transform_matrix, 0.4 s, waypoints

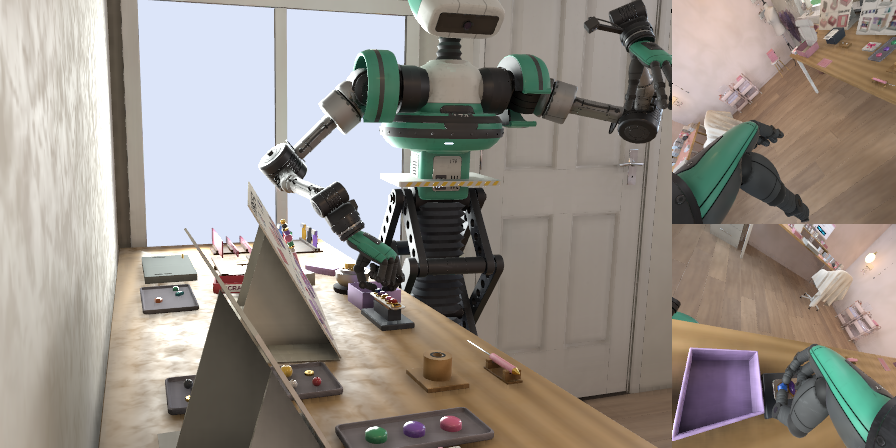R 385 -283 45, 0 0 -100, 48 88 0, 3, tips 18 33 107, 19 57 107, 7 45 64, -10 42 57, -22 41 52. L 434 275 439, 0 0 -100, -100 0 0, 96, tips 15 12 123, 21 -106 124, 4 -106 125, -13 -107 122, -28 -104 102. Base. Camera 1620 -643 391, -97 21 -15, 21 98 1
right matrix: -0.877 0.480 -0.001 0.385 0.480 0.877 0.002 -0.283 0.002 0.001 -1.000 0.045; gripper: 0.003; thumb: 0.018 0.033 0.107; index: 0.019 0.057 0.107; middle: 0.007 0.045 0.064; ring: -0.010 0.042 0.057; little: -0.022 0.041 0.052
left matrix: -0.001 -1.000 -0.001 0.434 -1.000 0.001 0.001 0.275 -0.001 0.001 -1.000 0.439; gripper: 0.096; thumb: 0.015 0.012 0.123; index: 0.021 -0.106 0.124; middle: 0.004 -0.106 0.125; ring: -0.013 -0.107 0.122; little: -0.028 -0.104 0.102
base: 0.000 0.000 0.000

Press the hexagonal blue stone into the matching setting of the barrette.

right matrix: -0.874 0.485 0.003 0.385 0.485 0.874 0.000 -0.284 -0.003 0.001 -1.000 0.038; gripper: 0.001; thumb: 0.018 0.036 0.105; index: 0.019 0.053 0.105; ring: -0.010 0.041 0.058; little: -0.021 0.040 0.053
left matrix: 0.000 -1.000 0.000 0.434 -1.000 0.000 0.001 0.275 -0.001 0.000 -1.000 0.439
base: 0.000 0.000 0.001
